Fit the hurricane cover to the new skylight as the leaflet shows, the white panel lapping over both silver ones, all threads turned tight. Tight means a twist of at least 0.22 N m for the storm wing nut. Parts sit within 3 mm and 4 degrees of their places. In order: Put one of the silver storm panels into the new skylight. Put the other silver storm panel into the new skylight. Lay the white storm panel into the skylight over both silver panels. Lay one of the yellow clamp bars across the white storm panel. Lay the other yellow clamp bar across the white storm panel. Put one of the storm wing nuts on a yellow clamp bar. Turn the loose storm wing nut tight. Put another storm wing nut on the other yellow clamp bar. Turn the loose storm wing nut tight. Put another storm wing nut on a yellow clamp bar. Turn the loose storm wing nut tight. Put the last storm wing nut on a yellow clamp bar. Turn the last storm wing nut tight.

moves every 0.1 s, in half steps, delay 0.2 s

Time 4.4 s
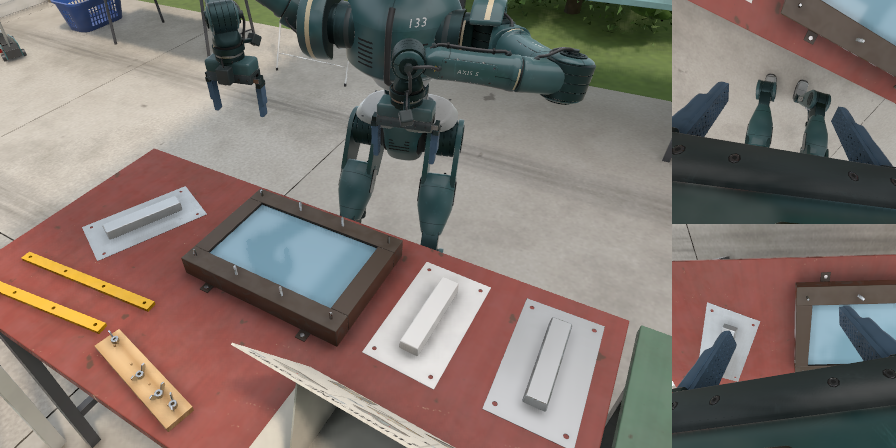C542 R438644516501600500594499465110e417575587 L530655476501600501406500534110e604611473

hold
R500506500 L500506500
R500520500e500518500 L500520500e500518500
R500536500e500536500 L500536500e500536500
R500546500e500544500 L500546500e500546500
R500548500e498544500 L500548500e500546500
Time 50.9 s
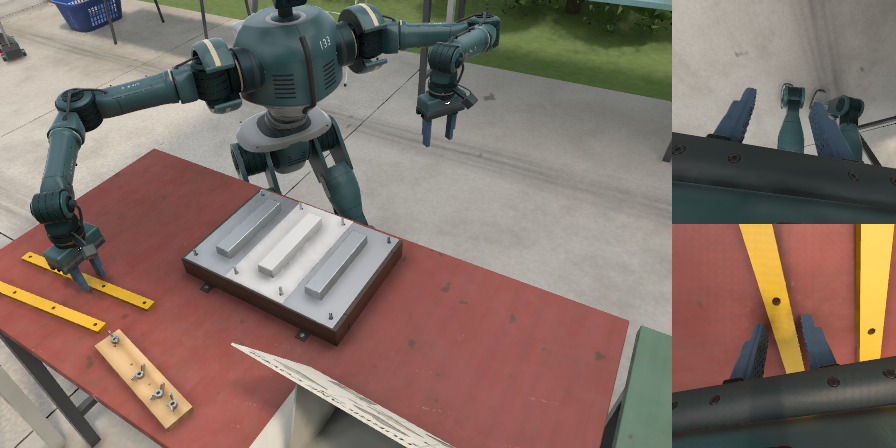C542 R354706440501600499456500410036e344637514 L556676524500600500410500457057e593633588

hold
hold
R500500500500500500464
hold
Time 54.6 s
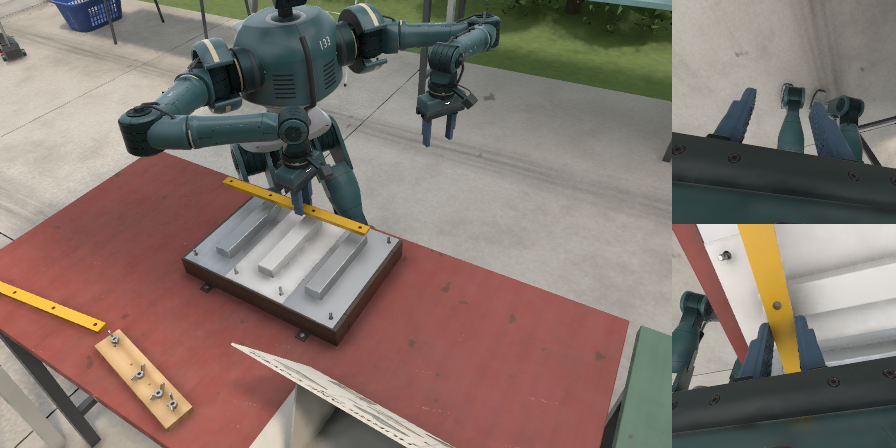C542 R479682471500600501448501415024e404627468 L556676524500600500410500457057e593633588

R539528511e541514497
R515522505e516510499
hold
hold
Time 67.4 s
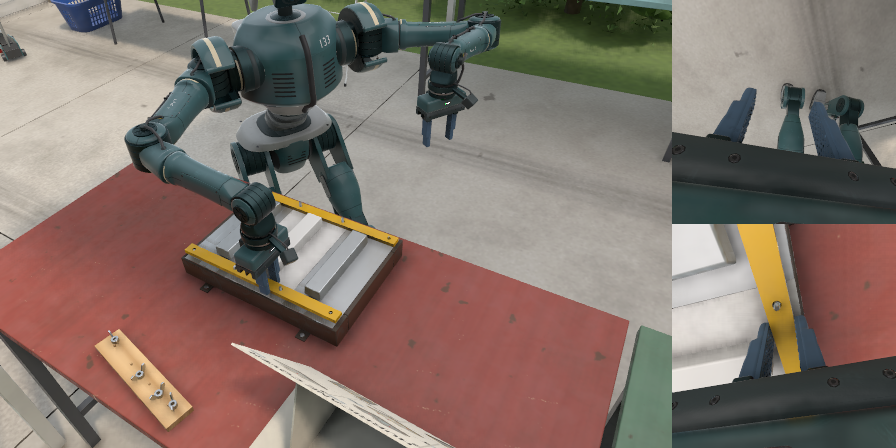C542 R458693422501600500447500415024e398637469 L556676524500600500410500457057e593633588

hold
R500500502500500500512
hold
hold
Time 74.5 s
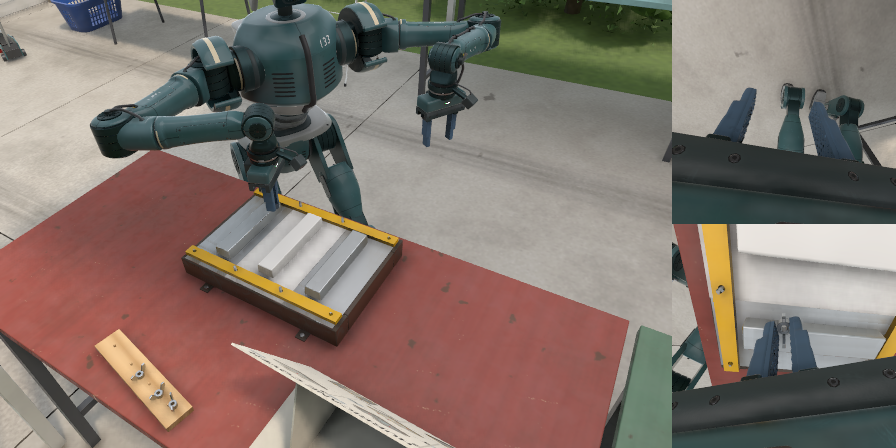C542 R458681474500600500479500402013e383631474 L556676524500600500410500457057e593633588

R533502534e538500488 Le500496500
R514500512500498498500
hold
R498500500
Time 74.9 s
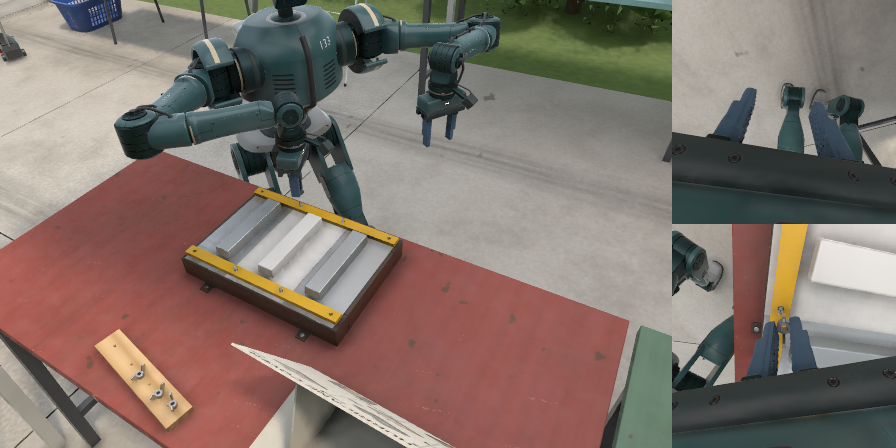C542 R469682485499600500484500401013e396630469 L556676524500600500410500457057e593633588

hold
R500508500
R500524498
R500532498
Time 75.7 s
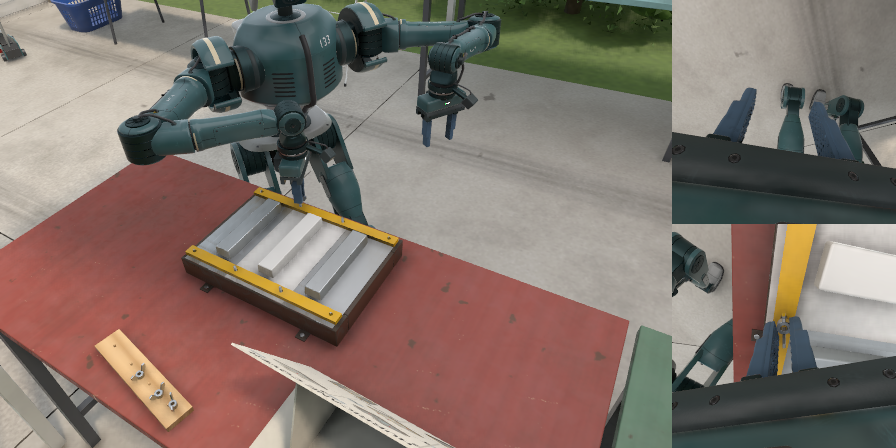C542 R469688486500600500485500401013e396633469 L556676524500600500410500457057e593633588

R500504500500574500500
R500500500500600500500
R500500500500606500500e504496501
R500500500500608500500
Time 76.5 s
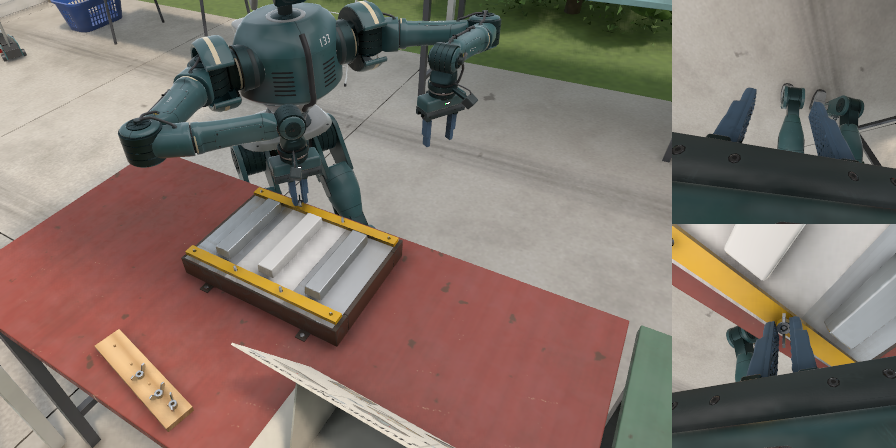C542 R469690486500600501401500486013e396633469 L556676524500600500410500457057e593632589

R500500500500606500500
R500500498500580502500
R500500500500536502500e502496498
Le500500500
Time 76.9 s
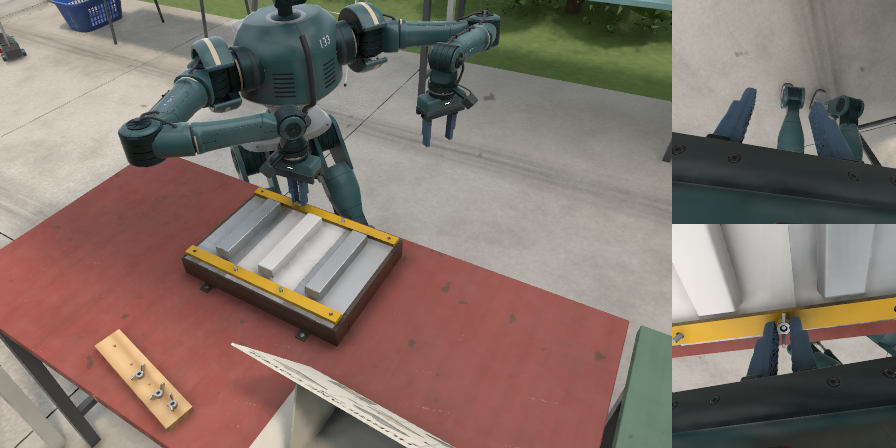C542 R469690486500600501414500551013e396634469 L556676524500600500410500457057e593632589

hold
R500500500500500500500
R500500500500500500510
R500500500500500500507
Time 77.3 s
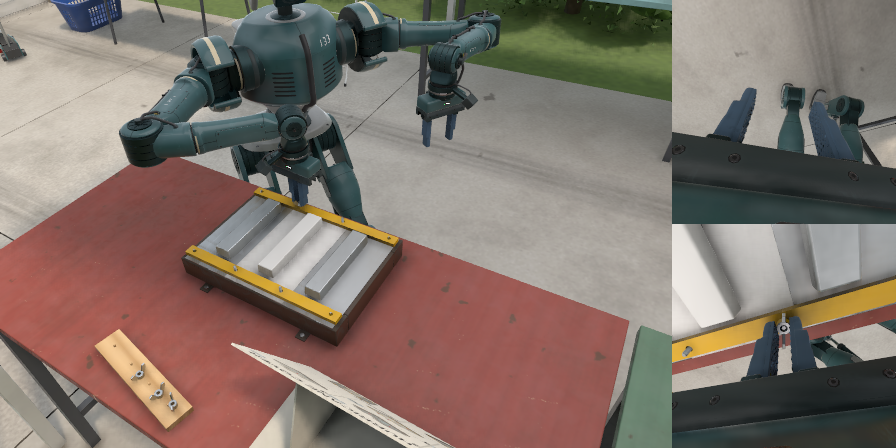C542 R469690486499600500419499559013e396634469 L556676524500600500410500457057e593632589

hold
R500490500e500490500
R500476498e498480502
R512476490
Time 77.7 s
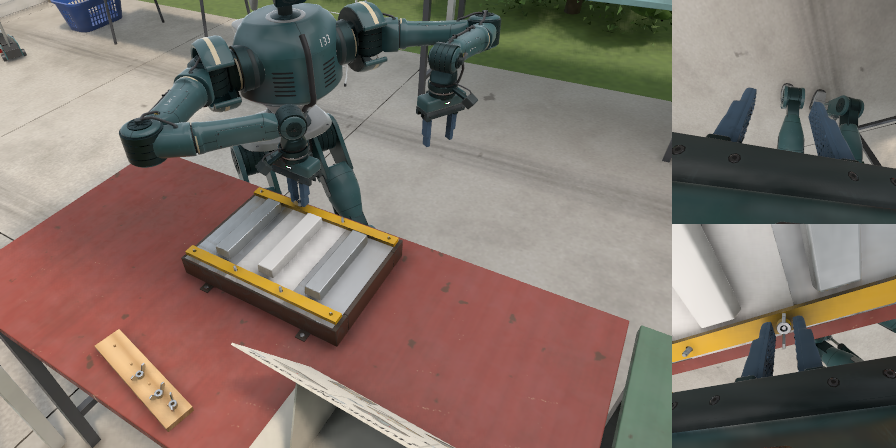C542 R469689486499600500419499559020e396634469 L556676524500600500410500457057e593632589

R528488480500502500480
R528502480
R512518490
R489518492500490500500
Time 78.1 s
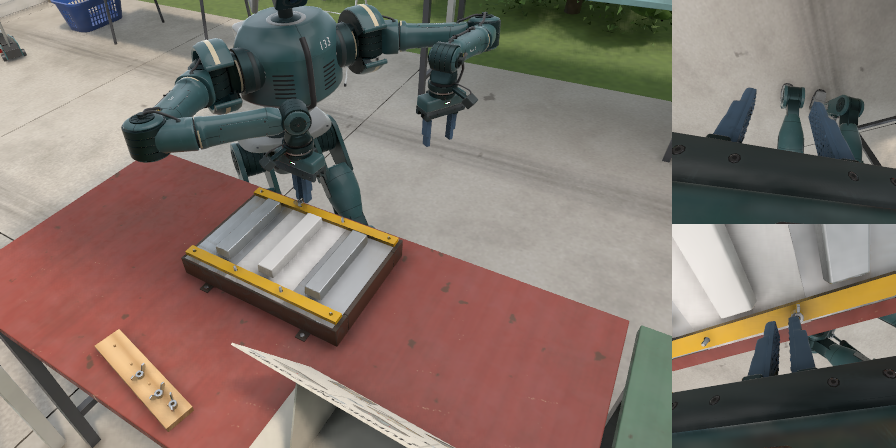C542 R473685483500600500420500559007e399631469 L556676524500600500410500457057e593633588

R470508487500476498500
R458502495500468498500
R457500513500466500500
R470500532500466502500
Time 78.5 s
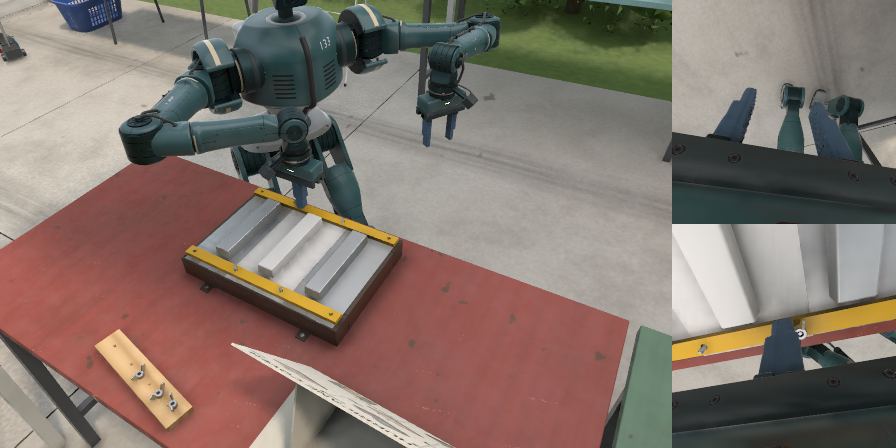C542 R470688481500600500413500550000e397632469 L556676524500600500410500457057e593633588

R488500545500466500500
R511500544500466500500
R532502540502466502500
R544500515502466500500
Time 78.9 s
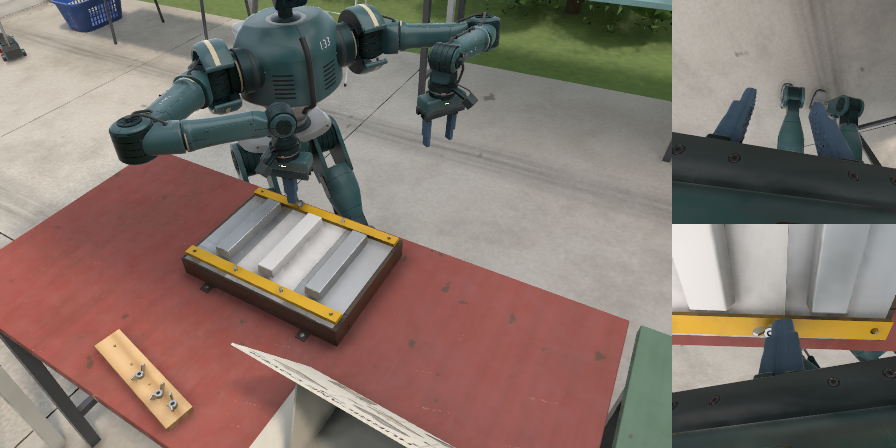C542 R466688488500600499403501523000e393633470 L556676524500600500410500457057e593633588

R546500489502466500500
R534500467500466498500
R512500453500466498500
R488500453500468498500e477496504
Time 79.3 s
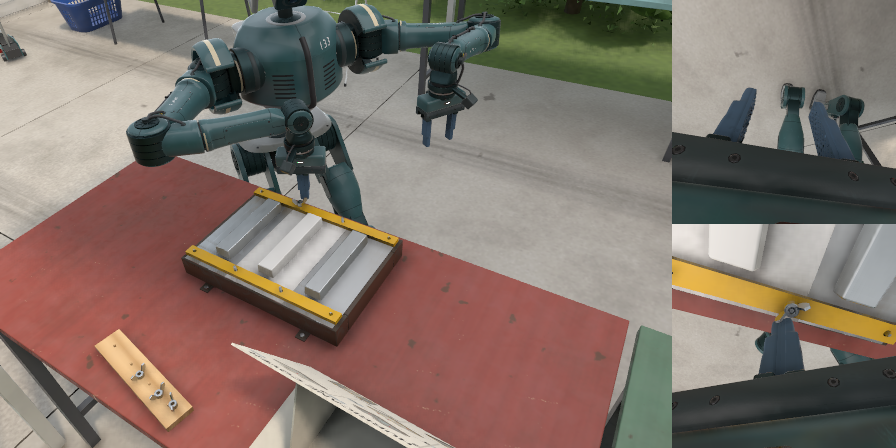C542 R474689487499600501400499497000e401633468 L556676524500600500410500457057e593633588

R467500466500468500500
R457502489498466500500
R456502511498466500500
R468500531500466500500
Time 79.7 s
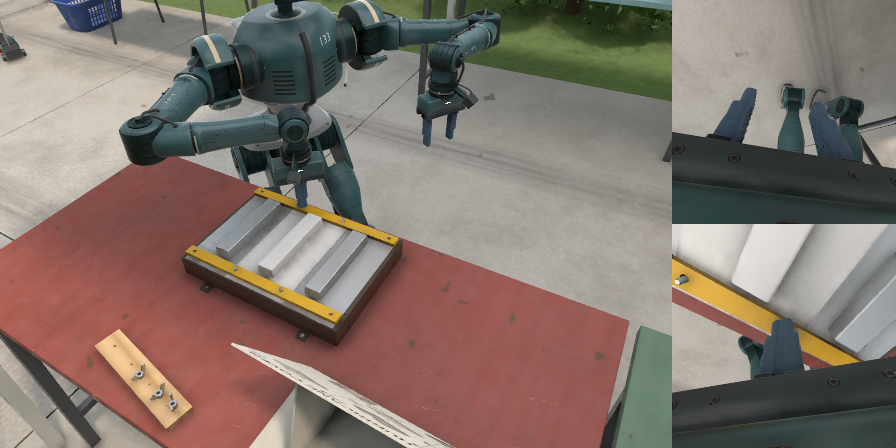C542 R469689481500600500404500472000e394633470 L556676524500600500410500457057e593632589

R488500547500466502500
R511500546500466502500
R533500534502466500500
R544500515502466500500
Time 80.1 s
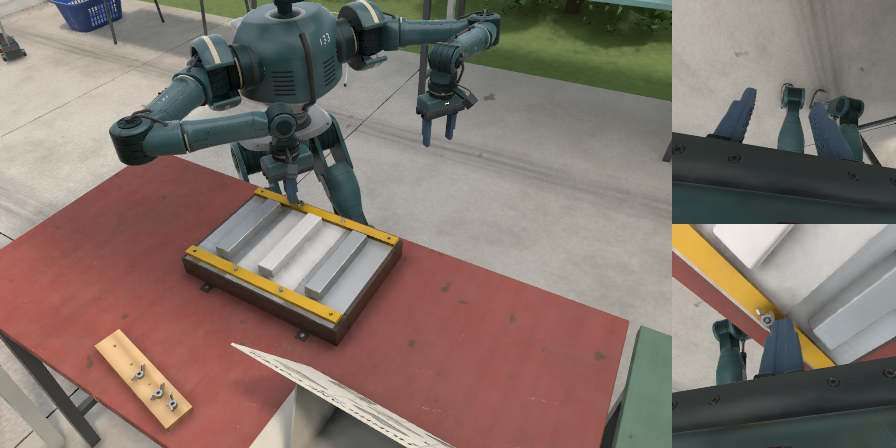C542 R466689488500600499414500449000e393633470 L556676524500600500410500457057e593632589

R546500491500466500500
R532500469500466500500
R514500454500468498500
R489500456500468498500
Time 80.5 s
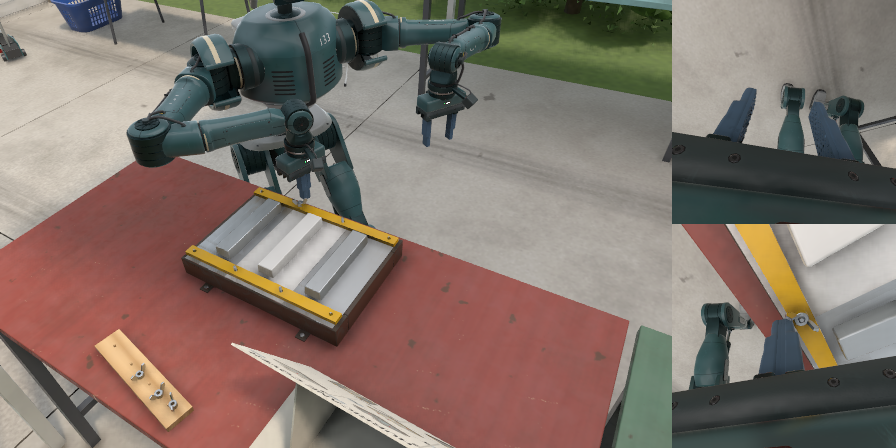C542 R473689489500600500428500430000e401633468 L556676524500600500410500457057e593632589

R467500466500466500500
R456502487500466500500
R455502513500466500500
R466500533500466502500
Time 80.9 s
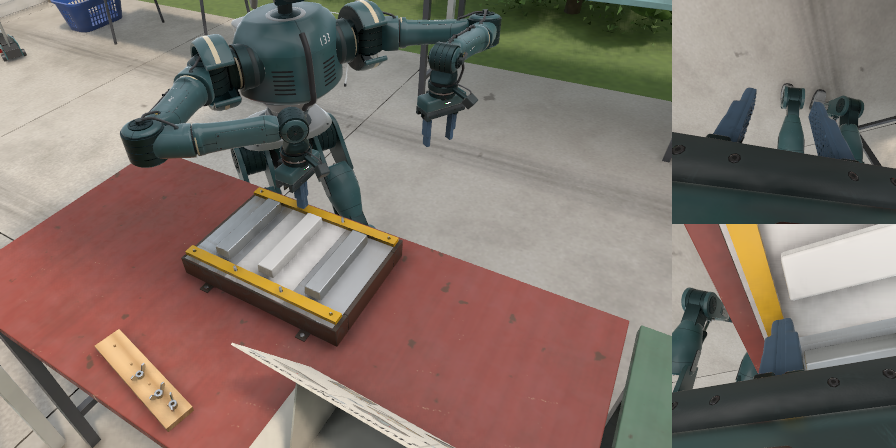C542 R469689481501600501451501413000e394634470 L556676524500600500410500457057e593632589

R484500546500466502500
R511500544500466500500
R530500539502466502500e545494487 Le500500502
R544500513502466500500e551490488
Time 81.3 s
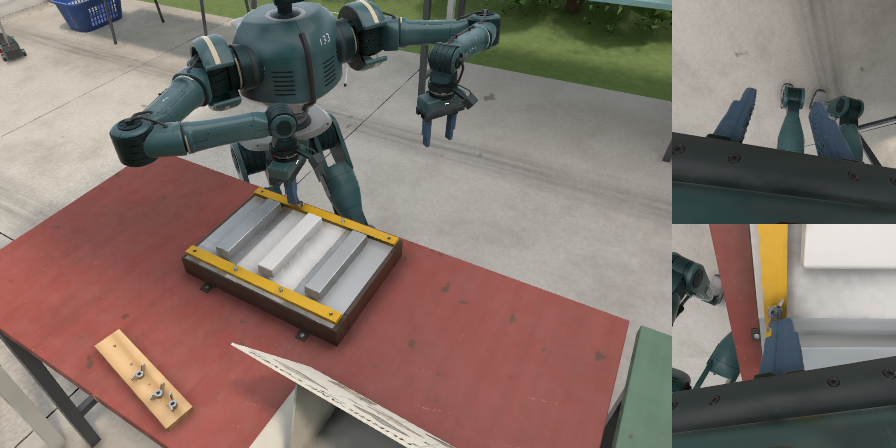C542 R465689487500600500471500404000e391634470 L556676524500600500410500457057e593632589

R547500488502466500500e544498489
R534498467500466498500 Le500504498
R512502455500466498500
R487502455498468500500
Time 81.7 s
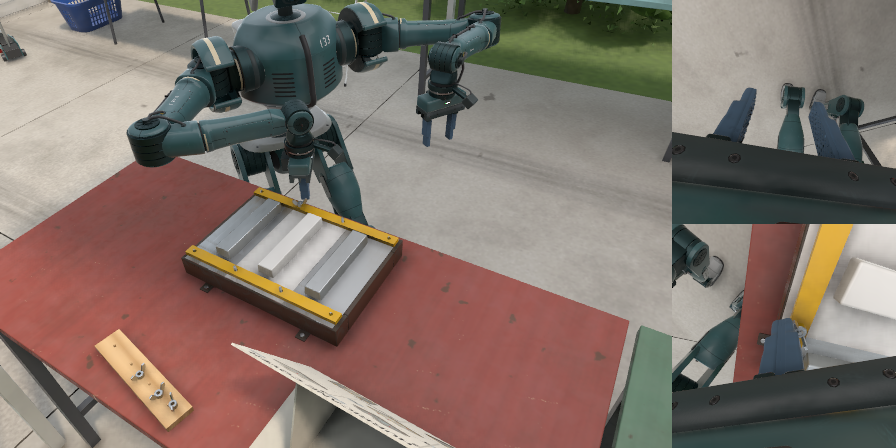C542 R474689487500600501501501400000e401634468 L556676524500600500410500457057e593631589

R467498464498468500500
R455498488500466500500
R454500511500466500500
R468500531500466500500e476496508
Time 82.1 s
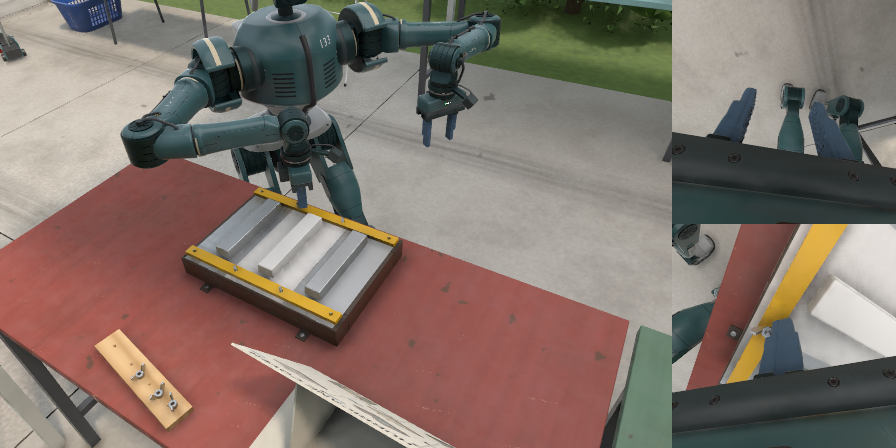C542 R470689481500600500522500402000e397634469 L556676524500600500410500457057e593633589

R488500545500468502500e498492500
R511500546500466502500
R533500536502466500500
R533494522502476500500
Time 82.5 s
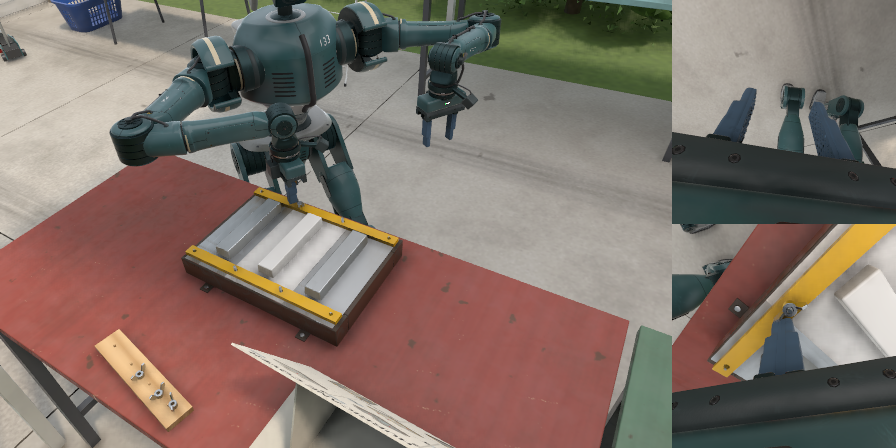C542 R465689487500600500546500411000e391634470 L556676524500600500410500457057e593632588

R521484518502488498530
R504484488
R496492465
R496498465
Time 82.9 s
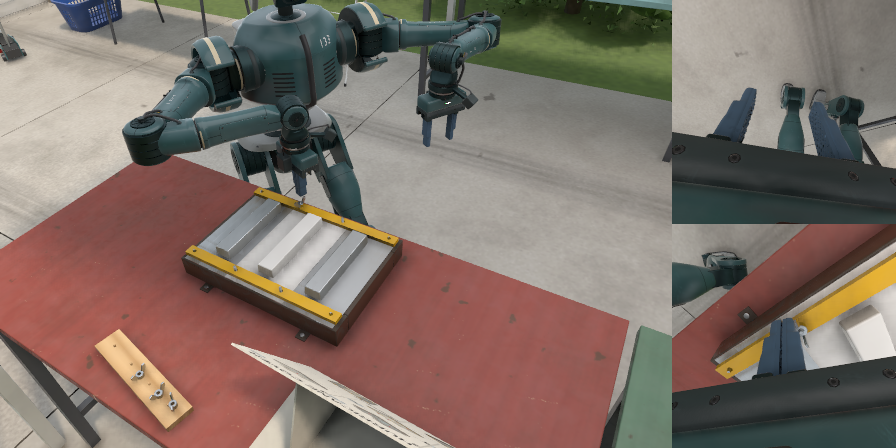C542 R470687491500600500559500419005e398633469 L556676524500600500410500457057e593632589

R499498484
R500498498
hold
hold
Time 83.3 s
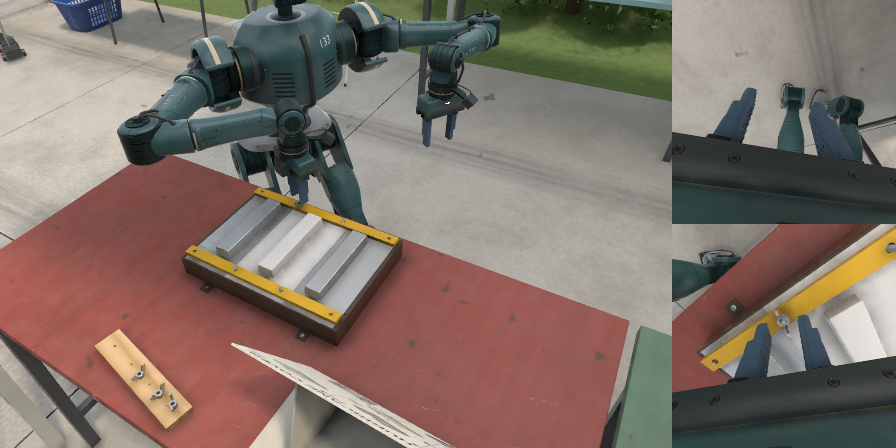C542 R469686485500600500559500419030e396633469 L556676524500600500410500457057e593632589

R500510500500500500494
R500520500
R500524500
R500522500
hold
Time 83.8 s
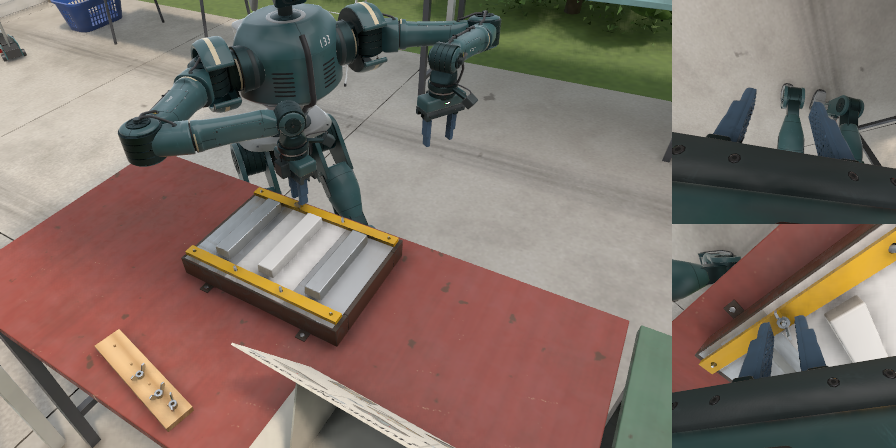C542 R469688485500600500558500419024e396634469 L556676524500600500410500457057e593632589

R500504502
hold
R500500500500500500476
hold
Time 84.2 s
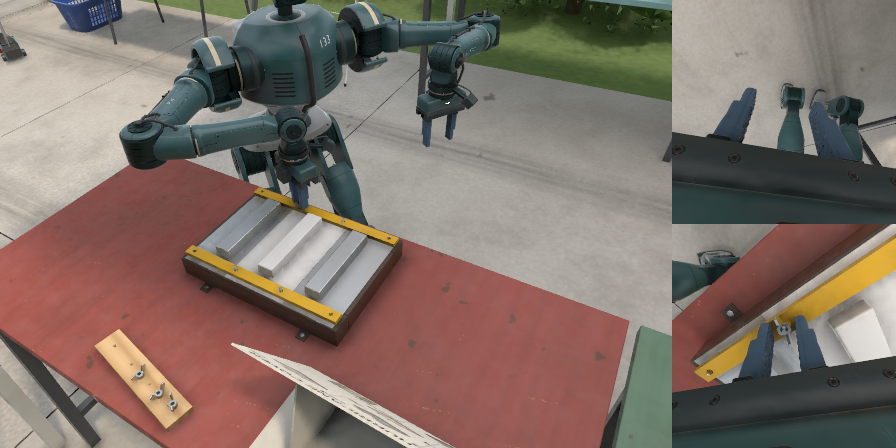C542 R469691486500600500558500419024e396635469 L556676524500600500410500457057e593632589

hold
hold
hold
hold
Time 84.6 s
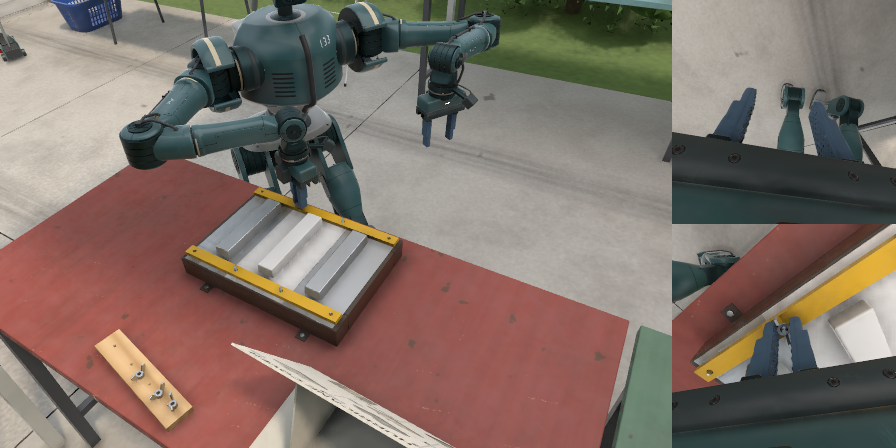C542 R469691486500600500558500419013e396635469 L556676524500600500410500457057e593632589

R500500500500524500500
R500500500500566500500
R500500500500596500500e500496498
R500500500500604500500
R500500500500606500500
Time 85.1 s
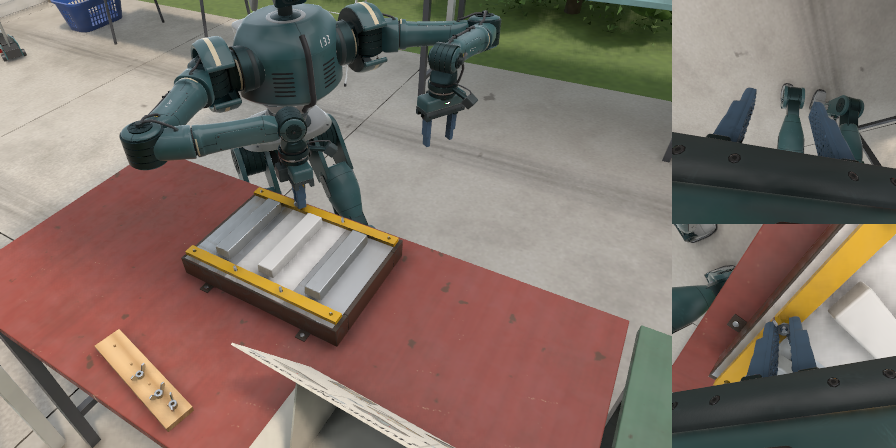C542 R469691486500600500520500402013e396635469 L556676524500600500410500457057e593632589

R500500500500606500500
R500500500500606500500e500496498
R500500500500606500500
R500500500500592500500
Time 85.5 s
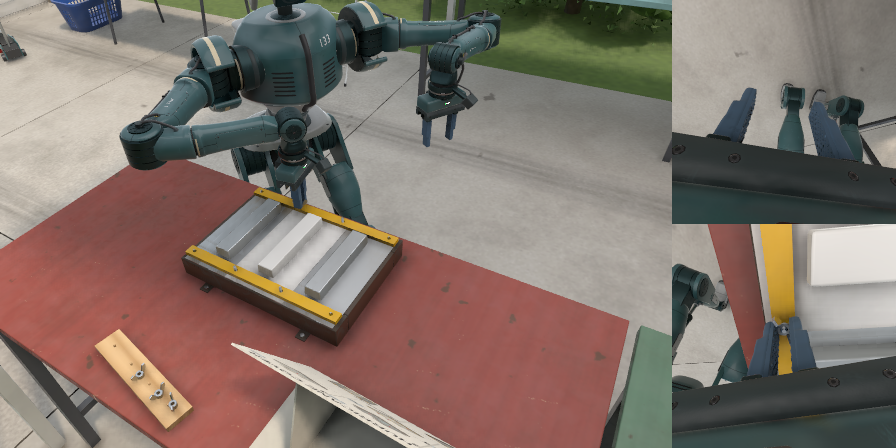C542 R469691485500600500444500417013e396635469 L556676524500600500410500457057e593632589

R500500500500568500500
R500500500500554500500
R500500500500548500500
R500500500500540500500e500494498
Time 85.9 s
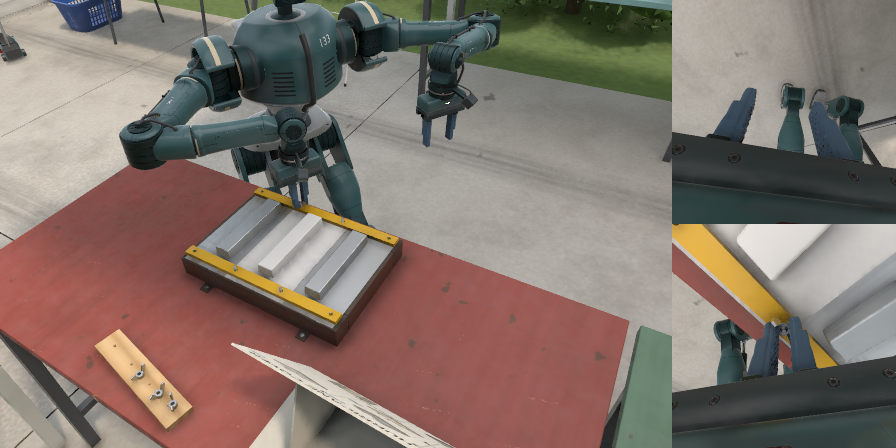C542 R469691485500600500408500460013e396635469 L556676524500600500410500457057e593632589

R500500500500528500500
R500500500500520500500
R500500500500518500500
R500500500500516500500
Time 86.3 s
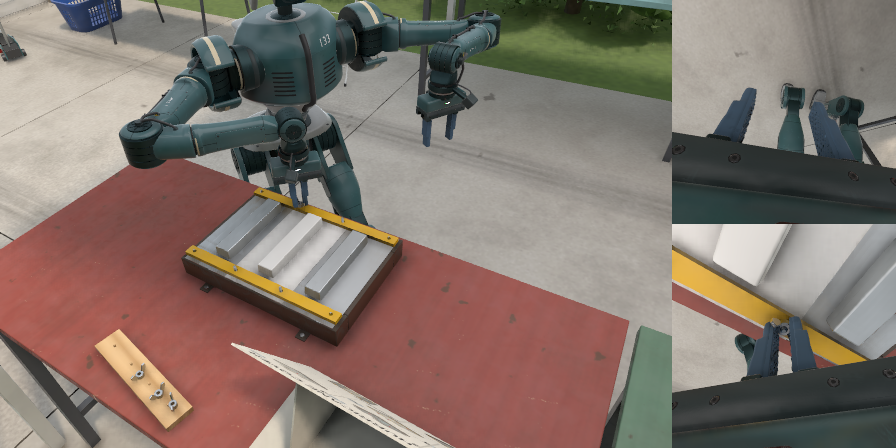C542 R469691485500600500402500480013e396635469 L556676524500600500410500457057e593632589

R500500500500494500500
hold
hold
hold
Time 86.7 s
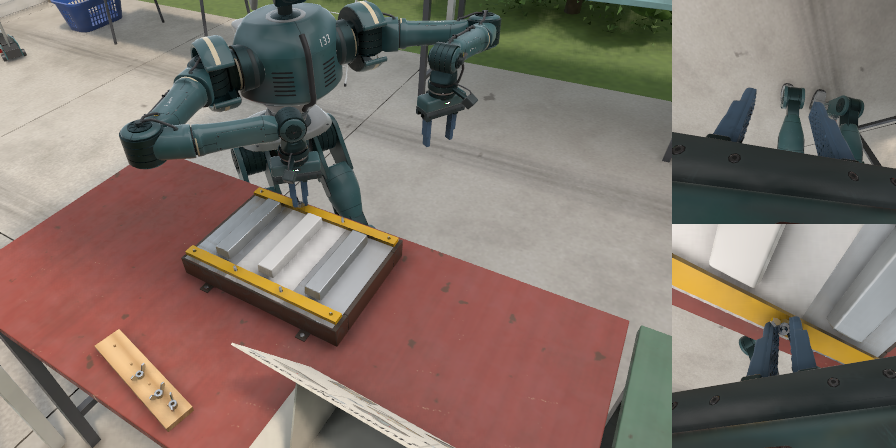C542 R469691485500600500402500482013e396635469 L556676524500600500410500457057e593632589

hold
R500500500500500500513
hold
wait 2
R500490500
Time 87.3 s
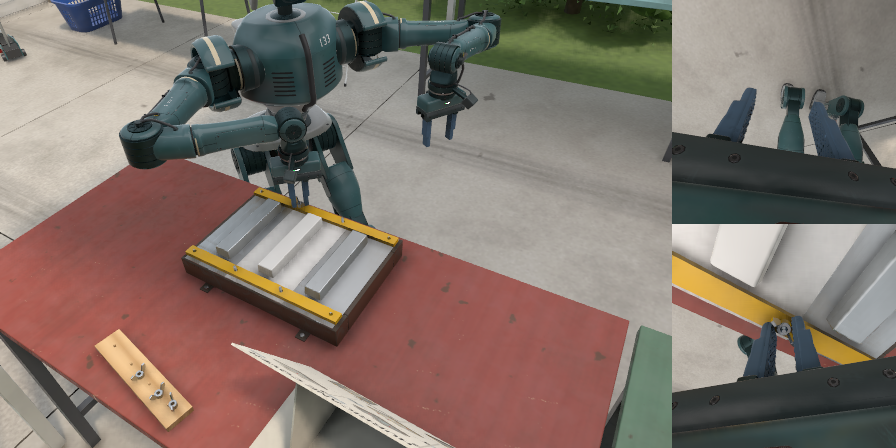C542 R469691485500600500402500482026e396635469 L556676524500600500410500457057e593632589

R500470500
R500456500
R500454500
R500466500
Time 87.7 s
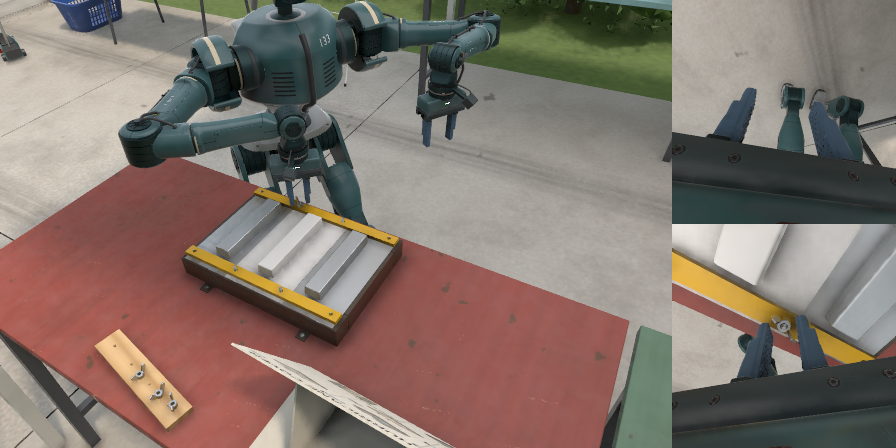C542 R469687486500600500402500481026e396632469 L556676524500600500410500457057e593632589

hold
hold
hold
R500500500
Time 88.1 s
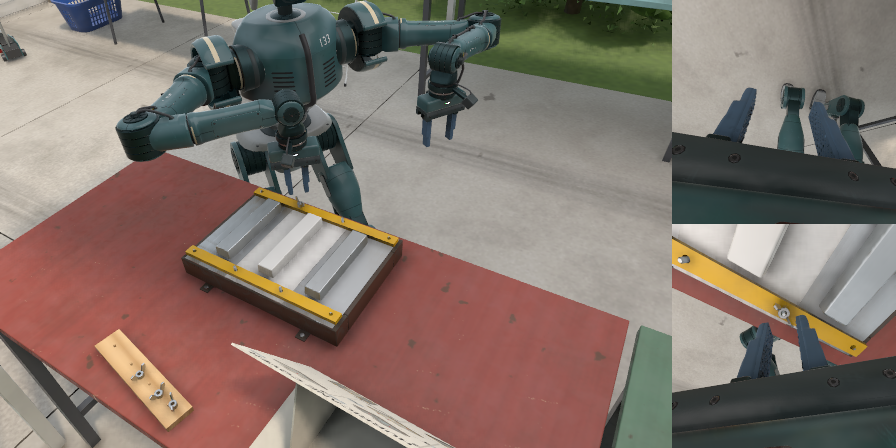C542 R469681486500600500402500481026e396630469 L556676524500600500410500457057e593632589

B500500501
B501499507
B502497520
B504494534
B506492547
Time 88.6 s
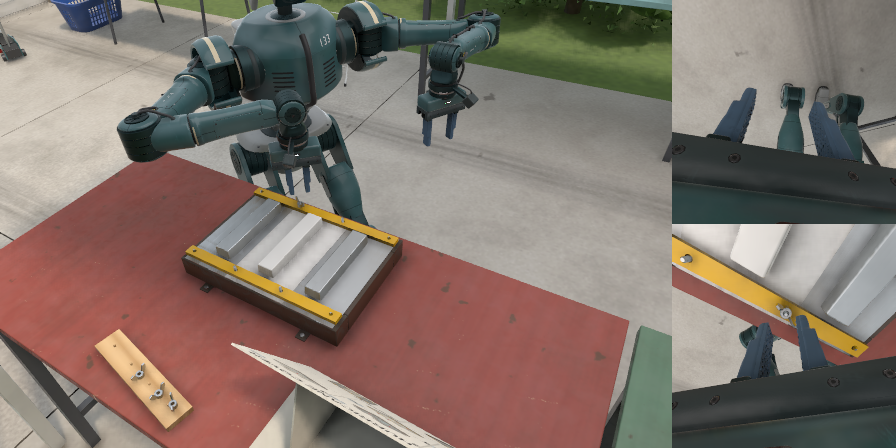C542 R471681485500600500402500480026e397630469 L557676525500600500410500456057e593632589

B508491558
B509490566
B509489571
B509488572
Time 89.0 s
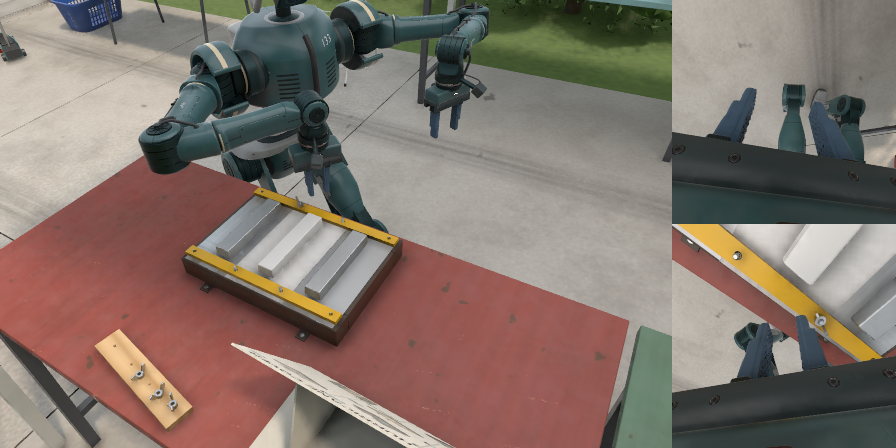C542 R486681484500600500407500463026e417630454 L564676539500600500420500440057e588632609

R500500500 B509489571
B509490567
B508491561
B506492551
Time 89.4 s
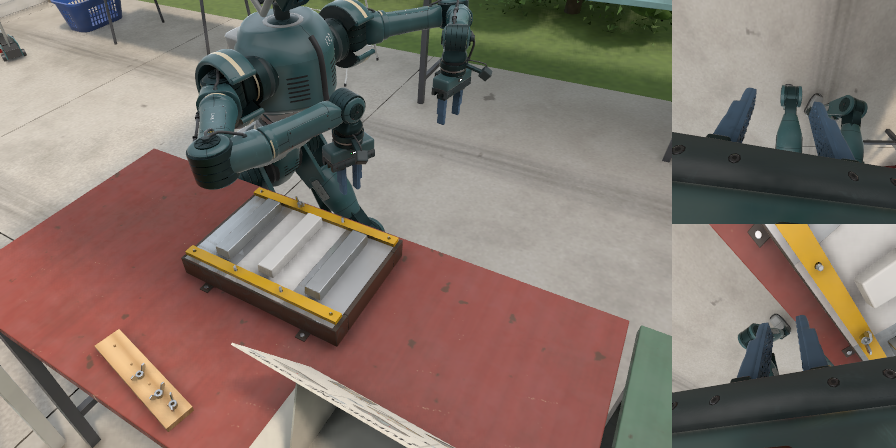C542 R504681486500600500417500444026e444630442 L569676556500600500434500425057e577632630

B504494539
B503496526
B502498512
hold
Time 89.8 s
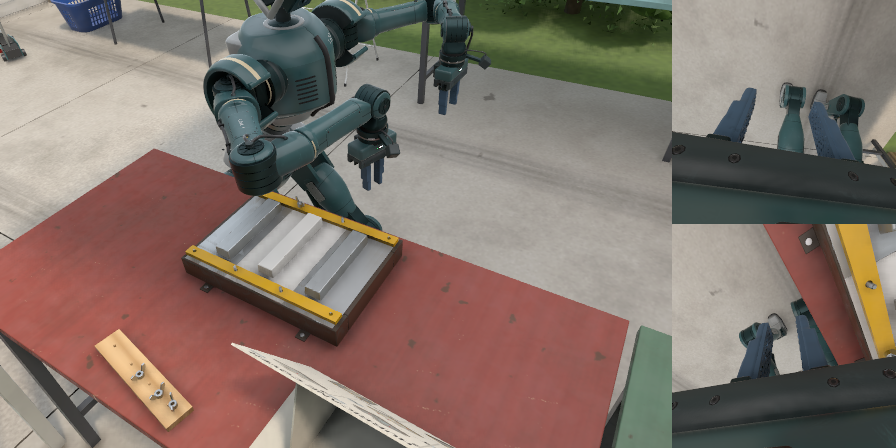C542 R514681489500600500425500434026e460630438 L569676567500600500444500417057e568632641

hold
hold
hold
R483500479500500500510
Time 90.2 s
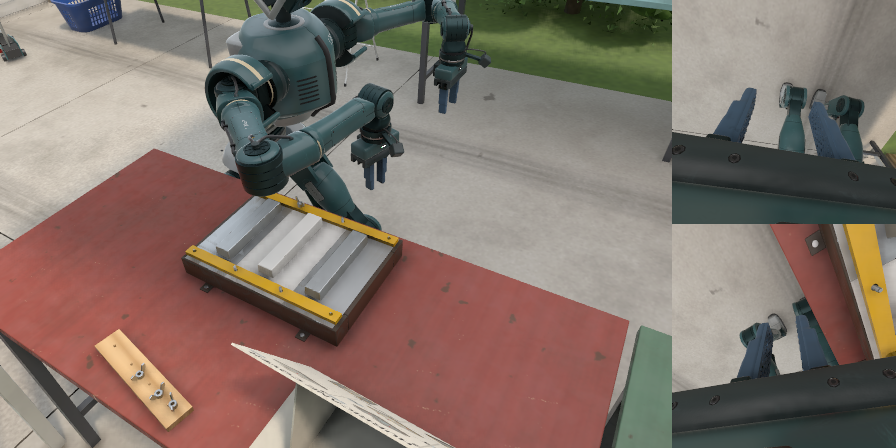C542 R515681489500600500425500433026e460630437 L570676567500600500445500417057e568632641

R465500456
R450500435500502500500
R440500421
R435500414
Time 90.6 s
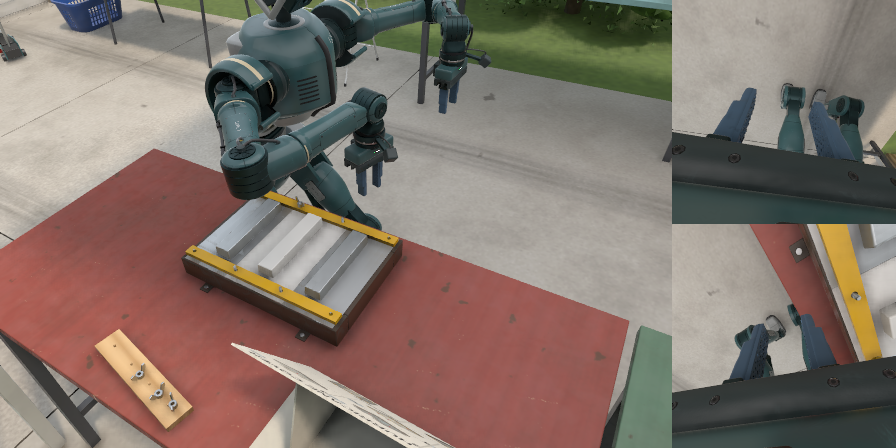C542 R508681480500600500425500434036e449631435 L570676567500600500445500417057e568632641

R434500412500502500500
R434500412
R434500412498502500500
R434502412498502502500
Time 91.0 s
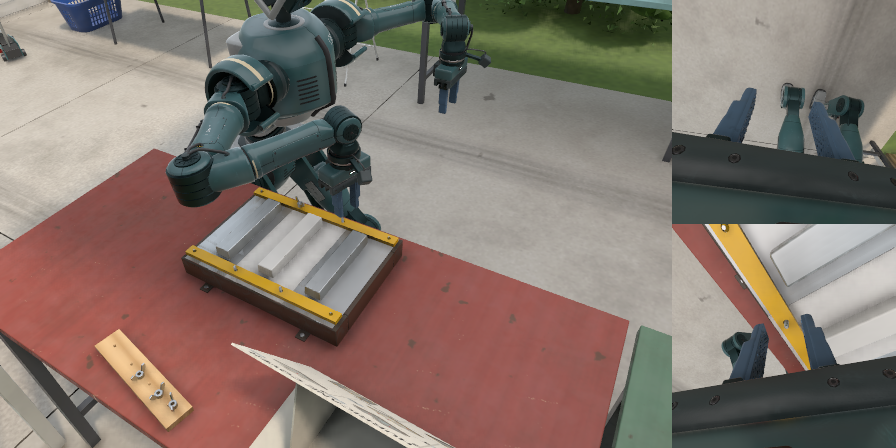C542 R494681462501600501424501435036e423633435 L570676567500600500445500417057e568632641

R433502414
R433500414500502500500
R434500412
R434500412500502502500
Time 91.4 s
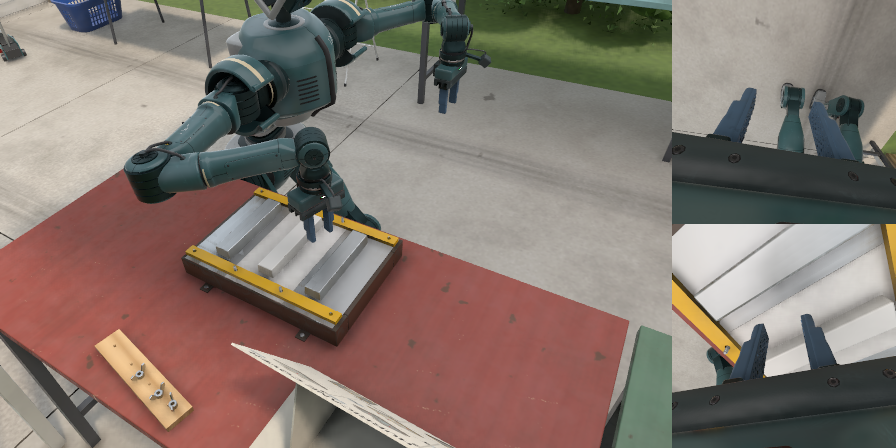C542 R481681445501600500424501435036e409634440 L570676567500600500445500417057e568632641

R433500414498502502500
R433500414
R433500414500502500500e472506520 Le502500500
R433500414500502500500e482506513
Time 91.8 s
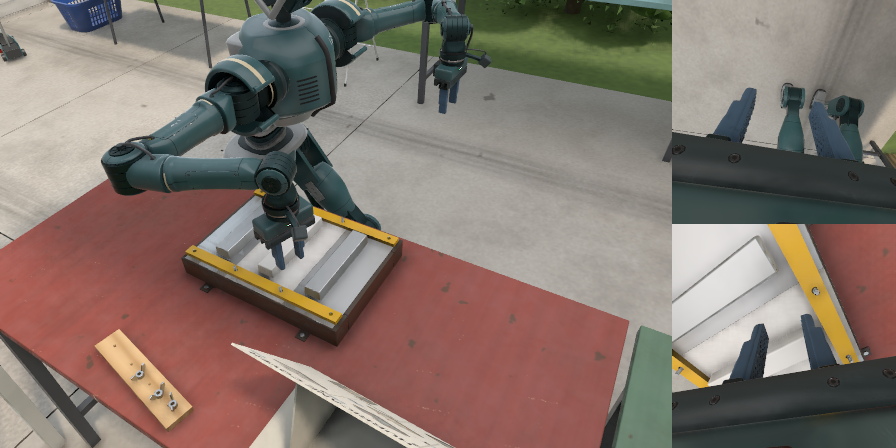C542 R465681423501600500423501437036e394634448 L570676567500600500445500417057e568632641

R433500414e486502510
R433500414498502502500e495500503
R434502412e500500498
R436502412500502500500e509500493
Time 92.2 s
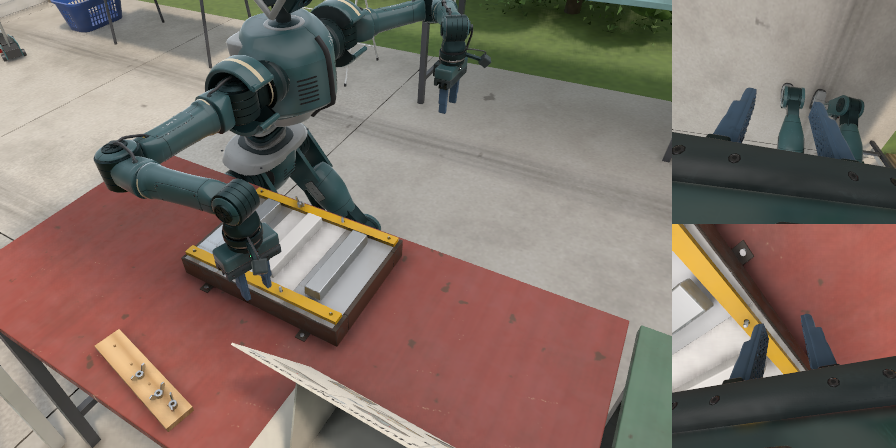C542 R450681404501600500422501438036e391635450 L570676567500600500445500417057e568632641

R435500414500502500500e516498488
R435500414e523498484
R436500412498502500500e532500479
R438506413
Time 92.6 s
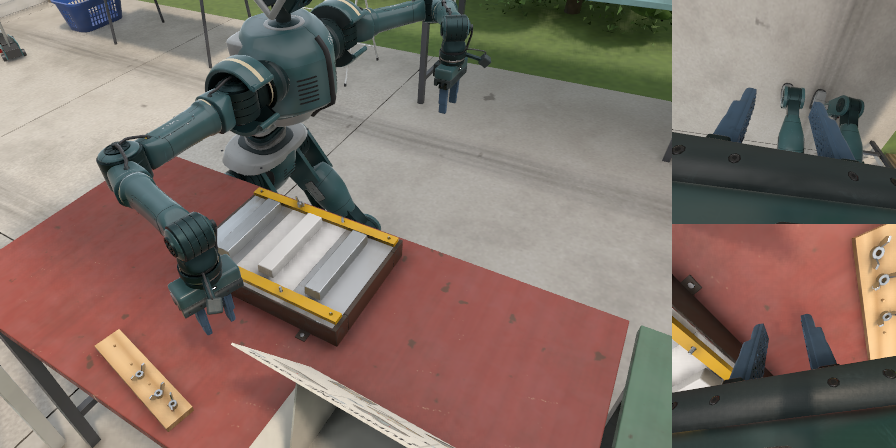C542 R437682388502600501421502439036e392634448 L570676567500600500445500417057e568632641

R441514417
R449536429498502502500
R461556445
R475562465
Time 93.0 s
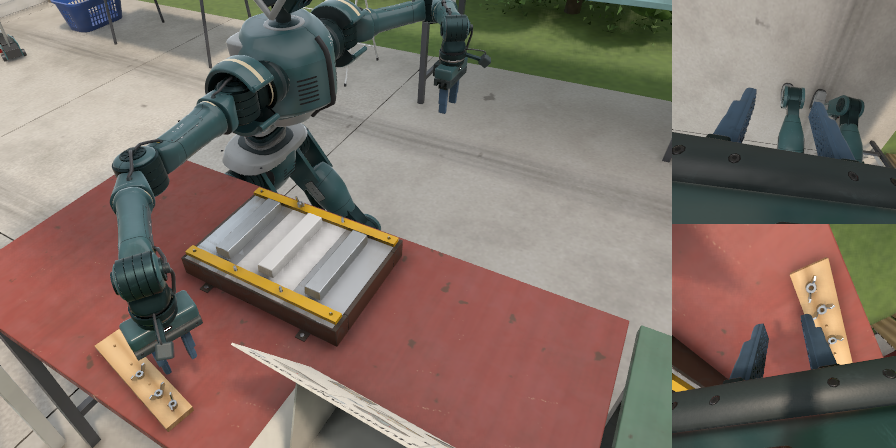C542 R422686368503600501420503440036e405635441 L570676567500600500445500417057e568632641

R491556482
R499534494
hold
hold
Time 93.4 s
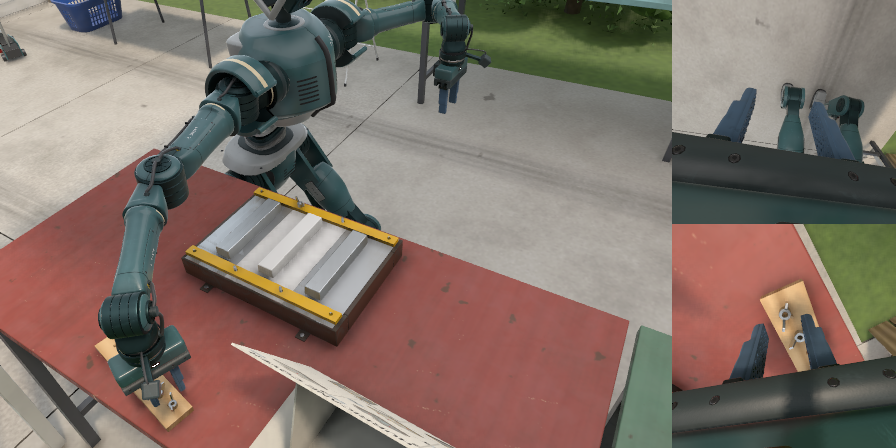C542 R419697363502600500420502440036e413637438 L570676567500600500445500417057e568632641

hold
R502508498500502500485
R500518498500504500500
R500522498
